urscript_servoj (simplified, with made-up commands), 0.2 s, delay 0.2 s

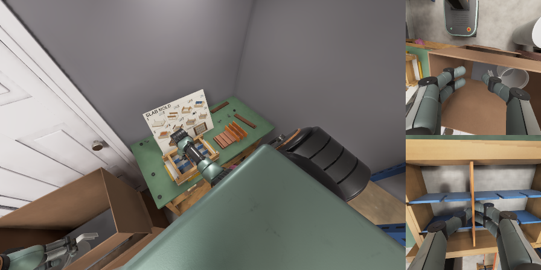R joints 12 -5 78 -10 -91 93, 480 -224 913, -1 -10 -100, -4 -99 10, 0, tips 0 -9 145, 12 7 146, -12 7 147. L joints -9 57 134 65 -101 -51, 337 311 1141, 0 -13 -99, -2 99 -13, 28, tips 0 23 145, 12 -22 146, -12 -22 146. Torso joints 934. Base. Camera 110 -45 1687, 46 -38 -80, -63 -77 0
right: servoj([0.2068, -0.0838, 1.3654, -0.1761, -1.5847, 1.6231])
right: rq_move(255)
right: set_thumb([0.000, -0.009, 0.145])
right: set_index([0.012, 0.007, 0.146])
right: set_middle([-0.012, 0.007, 0.147])
left: servoj([-0.1513, 0.9911, 2.3353, 1.1404, -1.7588, -0.8838])
left: rq_move(199)
left: set_thumb([0.000, 0.023, 0.145])
left: set_index([0.012, -0.022, 0.146])
left: set_middle([-0.012, -0.022, 0.146])
set_torso([0.934])
set_base([0.000, 0.000, 0.0000])

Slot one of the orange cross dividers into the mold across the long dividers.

right: servoj([0.2044, -0.0865, 1.3968, -0.1793, -1.6131, 1.6183])
right: rq_move(243)
right: set_thumb([0.000, -0.013, 0.145])
right: set_index([0.012, 0.011, 0.146])
right: set_middle([-0.012, 0.011, 0.146])
left: servoj([-0.1519, 0.9922, 2.3354, 1.1409, -1.7576, -0.8834])
set_base([0.000, 0.000, 0.0001])
